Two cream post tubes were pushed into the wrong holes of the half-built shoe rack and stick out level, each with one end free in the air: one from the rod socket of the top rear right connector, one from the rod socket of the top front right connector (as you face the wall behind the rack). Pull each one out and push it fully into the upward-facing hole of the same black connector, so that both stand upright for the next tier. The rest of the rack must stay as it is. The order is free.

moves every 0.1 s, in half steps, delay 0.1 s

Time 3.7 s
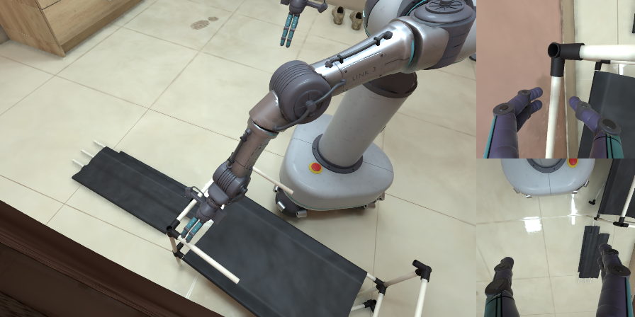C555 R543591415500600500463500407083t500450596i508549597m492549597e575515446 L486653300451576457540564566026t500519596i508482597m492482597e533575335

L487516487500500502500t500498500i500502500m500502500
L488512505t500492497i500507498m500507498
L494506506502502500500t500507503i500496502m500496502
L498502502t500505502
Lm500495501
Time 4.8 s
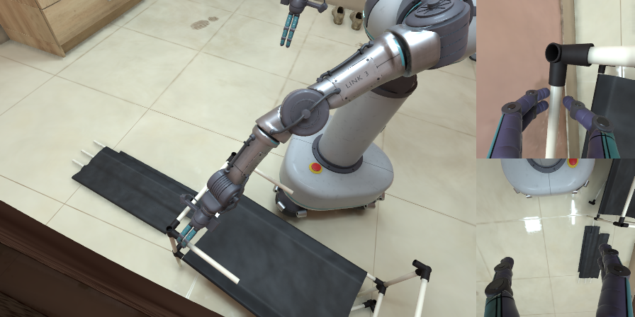C555 R543591415500600500463500407083t500450596i508549597m492549597e575515446 L483657298450576458540563566012t500512596i508490597m492489597e539587337

Lt500499500i500501500m500505500
Lt500487494i500511495m500509496
Lt500476484i500520488m500518490
Lt500470475i500526483m500524484
L500500500t500471476m500523485
Lt500471477m500523485
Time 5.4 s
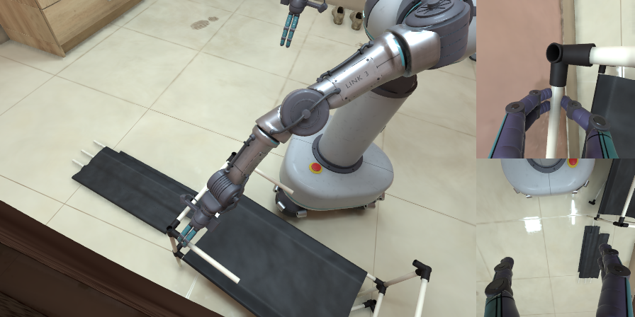C555 R543591415500600500463500407083t500450596i508549597m492549597e575515446 L483657298450576458540563566006t500509596i508492597m492492597e539587337

Lt500472478
Lm500524485
L502500498
L506502494
L513506491502498502500
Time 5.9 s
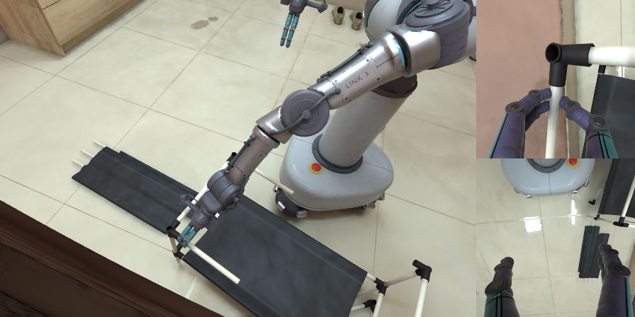C555 R543591415500600500463500407083t500450596i508549597m492549597e575515446 L484658297450576458540563566006t500508595i508492597m492492597e539587337

L523510483502496504500
L521508485504496506500
L517506491506496508500
L517506491506496508500
L521508487506496508500
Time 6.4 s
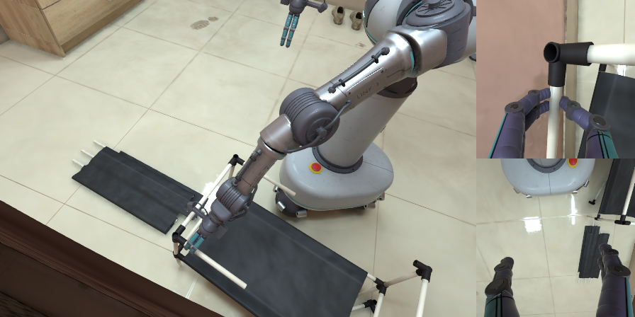C555 R543591415500600500463500407083t500450596i508549597m492549597e575515446 L487659295447574458534563570006t500508595i508491597m492491597e540584331

L521508485506496508500
L523508483506494508500
L523508481506494508500t500473480i500527483m500524484
L525510483504494508500
L527510483504496506500e519506477
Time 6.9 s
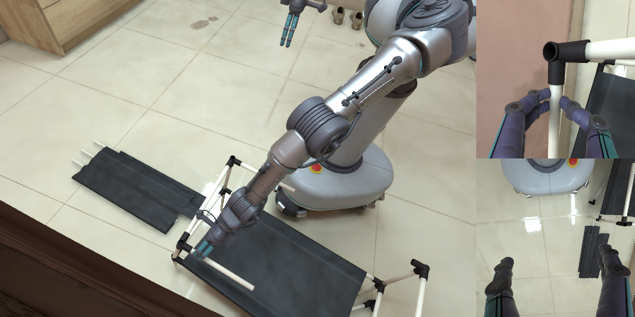C555 R543591415500600500463500407083t500450596i508549597m492549597e575515446 L492661291442571460524562574006t500508595i508491597m492492597e543584325

L527510481504496506500
L525508481504496506500
L519506489
L512504495
hold
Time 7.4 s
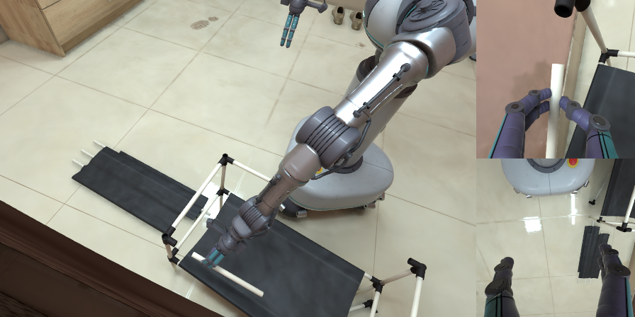C555 R543591414500600500463500407083t500450596i508549597m492549597e575515446 L497662288440569460519561577006t500508595i508492597m492492597e547585320

L500500500
hold
hold
L494478502504498508500t500475482i500525484m500523485
L486456503505498518500t500477485i500523486m500521487
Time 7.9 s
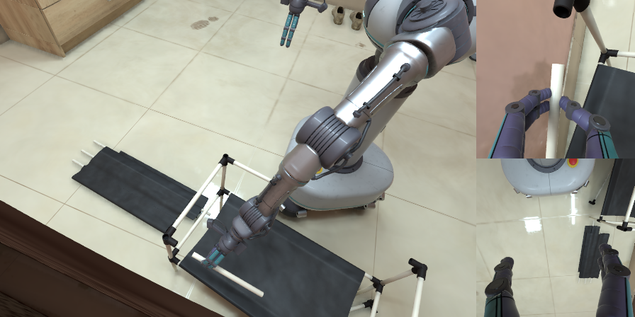C555 R543591415500600500463500407083t500450596i508549597m492549597e575515446 L496662288439569460519561577006t500508595i508492597m492492597e547585320

L476436507509496527500t500479487i500521488m500520488
L467424510510496531500t500480489i500520489m500519490
L463420514510496533500t500481489m500518490
L461420516512494535500t500481490i500519490m500517491
L459422516512494535500t500481490i500518491
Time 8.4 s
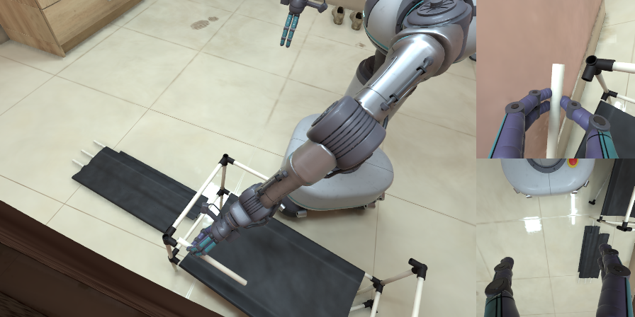C555 R543591415500600500463500407083t500450596i508549597m492549597e575515446 L488643291424554463499556583006t500509596i508492597m492492597e546572311

L459428516510496533500t500482490i500517491m500516491
L461434516510496533500
L463438516510494535500m500515492
L467444514510494535500
L471450514510496535500
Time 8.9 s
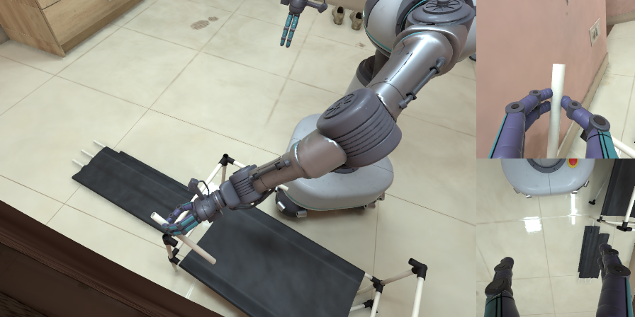C555 R543591415500600500463500407083t500450596i508549597m492549597e575515446 L477623295412531463478543588006t500510596i508492597m492492596e548566308

L475458513512496533500
L479464511512496533500t500482490i500516492
L487472509510496535500
L494478508510494535500
L500486504510494533500
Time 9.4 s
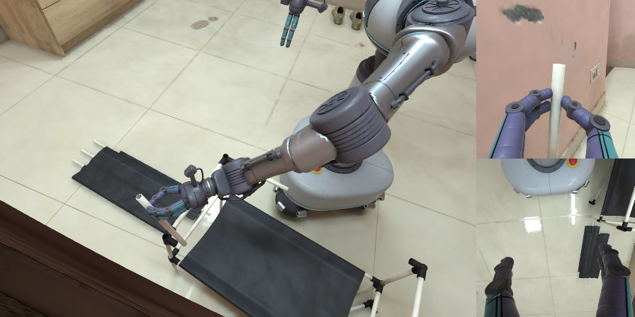C555 R543591415500600500463500407083t500450596i508549597m492549597e575515446 L472613298408505461464524590006t500510596i508492597m492492596e546567310

L504494500510496533500
L510500499510496535500
L516504499510494533500
L518508497511494527500
L516510497507496520500
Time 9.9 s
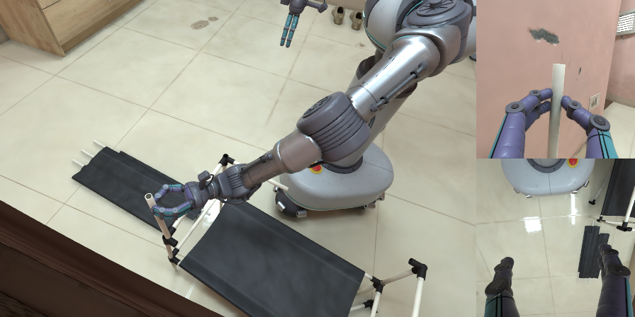C555 R543591415500600500463500407083t500450596i508549597m492549597e575515446 L474612298412481456455502589006t500510596i508492597m492492596e543574316

L508512498503498514500
L500514500
L500510502502500502500
L500502502
hold
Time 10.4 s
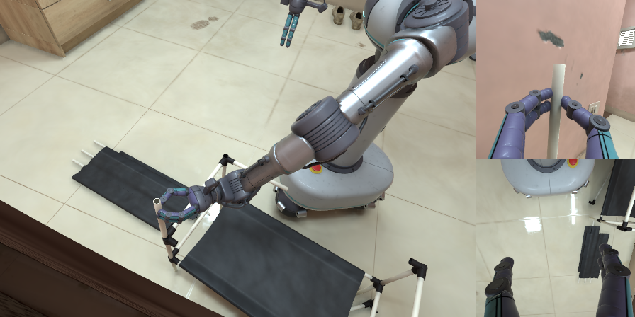C555 R543591415500600500463500407083t500450596i508549597m492549597e575515446 L475615298415475454454494589006t500510596i508492597m492492596e543580320

hold
L502502498
L504506498
L504506500
L502506500
hold
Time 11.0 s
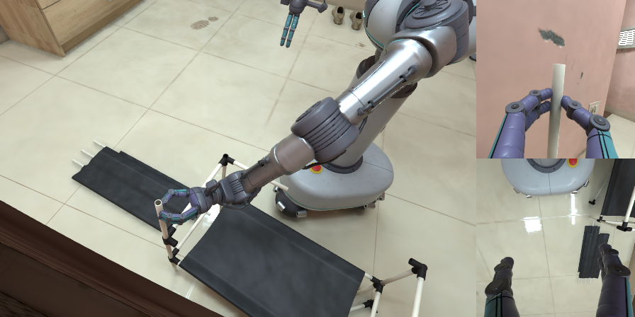C555 R543591415500600500463500407083t500450596i508549597m492549597e575515446 L476616298415475454454495589006t500510596i508492597m492492596e544581321

hold
hold
L500500502
L498502502
L498504500
L500504500
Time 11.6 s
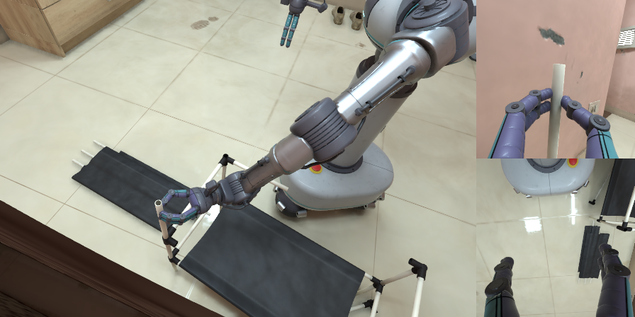C555 R543591415500600500463500407083t500450596i508549597m492549597e575515446 L476617298415475454454495589006t500510596i508492597m492492596e543581321

L500506502
L500506502
L500506500
L500506500
hold
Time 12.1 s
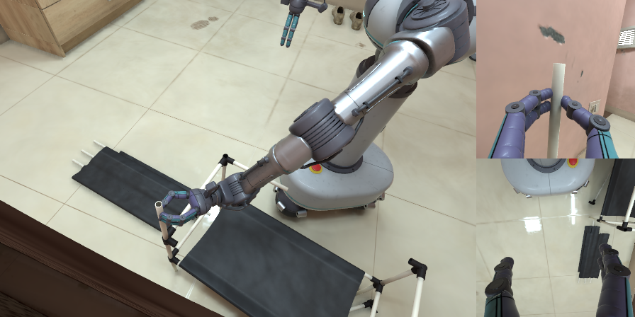C555 R543591415500600500463500407083t500450596i508549597m492549597e575515446 L476618298415475454454494589006t500510596i508492597m492492596e544583323

hold
L500510500t500479487i500518491m500517491
L500514502500500498500t500473481i500522487m500521487
L500516502502500496500t500473480i500523486m500522486
L500518502
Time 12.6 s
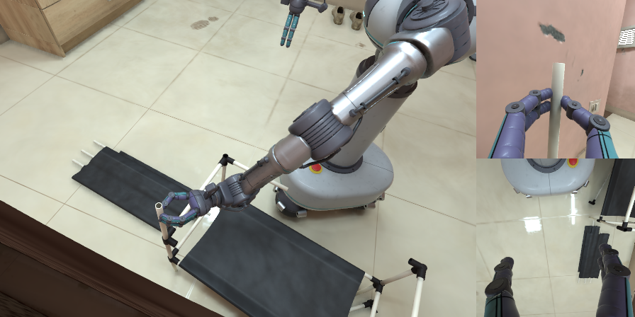C555 R543591415500600500463500407083t500450596i508549597m492549597e575515446 L475620298415475454454495589006t500509596i508492597m492492596e544586325

L500520502502500496500
L500520502502500494500
L500518504
L502516504
L502516502502502496500
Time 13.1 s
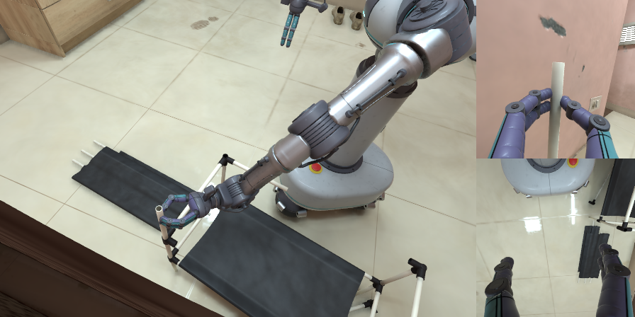C555 R543591415500600500463500407083t500450596i508549597m492549597e575515446 L475622298415477454453495588006t500509596i508492597m492492596e545589328

L500514502
hold
hold
hold
L502508504t500484492i500513494m500512495
L502506504t500501500i500501500m500501500
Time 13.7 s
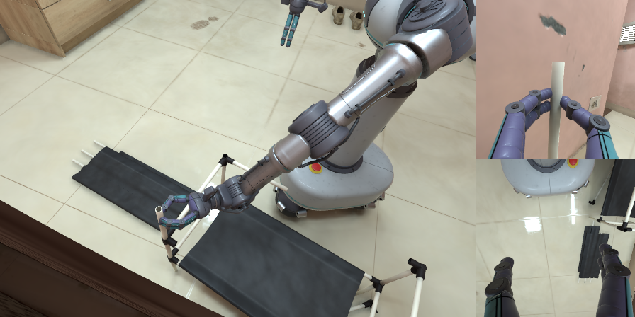C555 R543591415500600500463500407083t500450596i508549597m492549597e575515446 L475623298414477454454494589006t500509596i508492597m492492596e545589328

L502504504i500499500m500499500
L504502504
L512500507t500500499i500499499m500499499
L519504511i500499500
L527506518498502496500t500504500i500495500m500496500e506484472
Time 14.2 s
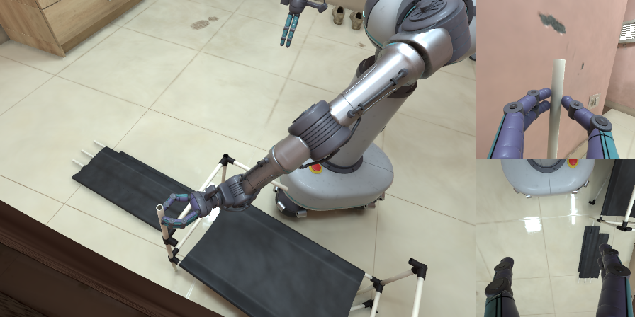C555 R543591415500600500463500407083t500450596i508549597m492549597e575515446 L477623299414479454454495589009t500511596i508490597m492490596e544586324

L531506522499504490500t500508500i500491500m500492500
L531506524497506478500m500492501
L531506528496508470500t500505500m500494500
L530506532496508466500
L530506534498510464500
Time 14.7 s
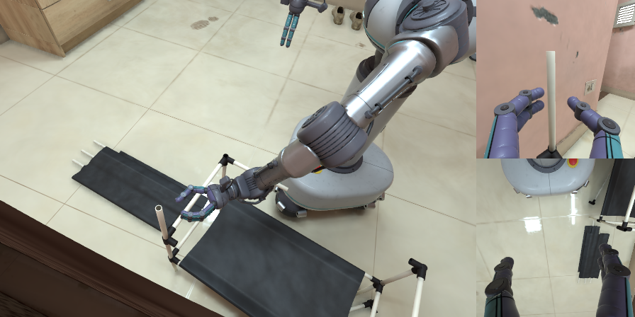C555 R543591415500600500463500407083t500450596i508549597m492549597e575515446 L485625306409494459459505591025t500519596i508482597m492482597e546576314

L530508538498510464500m500499500
L528508540496510466500
L528510542496510466500
L530510542496510466500
L530510544496510466500
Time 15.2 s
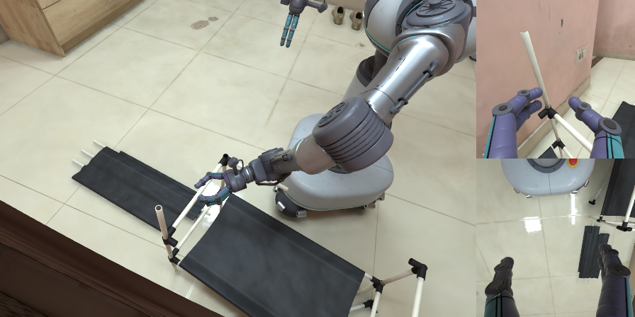C555 R543591415500600500463500407083t500450596i508549597m492549597e575515446 L492628316408521466470519593026t500519596i508481597m492481597e548570309

L528510546496510464500
L526510545496510464500
L526512545498510466500
L526514545498508466500
L526514545496508466500
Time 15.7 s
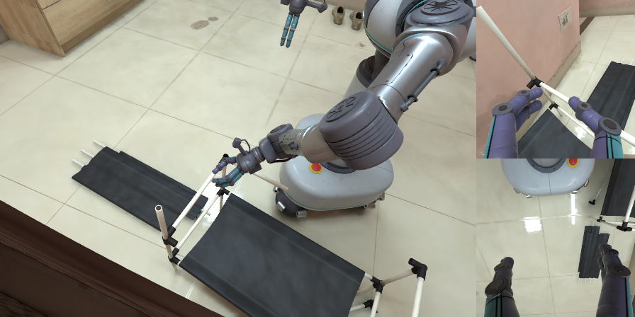C555 R543591415500600500463500407083t500450596i508549597m492549597e575515446 L500631328418550473488530595026t500519596i508481597m492481597e548566308

L524514545496510466500
L522514543496510466500e487502513
L522514543496510464500e485504517
L520516541496510464500
L518516539498510466500
